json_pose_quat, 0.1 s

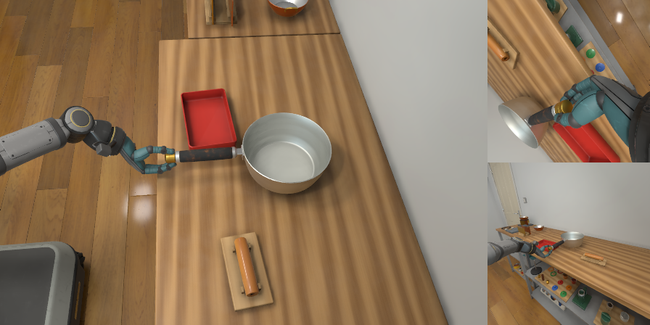R 664 16 68, 100 2 0, 0 -17 -98, 20, tips 14 17 104, 20 50 105, 5 49 105. Base. Camera 736 -580 868, 9 58 -81, 99 -11 4
{"arm": {"position": [0.664, 0.016, 0.068], "rotation": [0.458, -0.546, 0.450, -0.538], "gripper": 0.020, "thumb": [0.014, 0.017, 0.104], "index": [0.020, 0.050, 0.105], "middle": [0.005, 0.049, 0.105]}, "base": [0.000, 0.000, 0.000]}

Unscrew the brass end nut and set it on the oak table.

{"arm": {"position": [0.664, 0.017, 0.070], "rotation": [0.287, -0.651, 0.278, -0.645], "gripper": 0.005, "thumb": [0.013, 0.033, 0.100], "index": [0.019, 0.041, 0.102], "middle": [0.005, 0.043, 0.102]}}
